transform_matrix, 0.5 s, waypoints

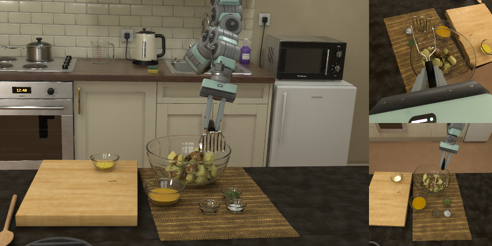R 716 -152 160, 45 -22 -86, -15 -97 17, 23. Base. Camera 2290 -479 620, -95 14 -27, 14 99 4
matrix: 0.879 -0.154 0.452 0.716 -0.056 -0.973 -0.223 -0.152 0.474 0.171 -0.864 0.160; gripper: 0.023
base: 0.000 0.000 0.000

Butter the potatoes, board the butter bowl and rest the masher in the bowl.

matrix: 0.922 -0.230 0.311 0.682 -0.159 -0.958 -0.237 -0.235 0.352 0.169 -0.921 0.142; gripper: 0.000
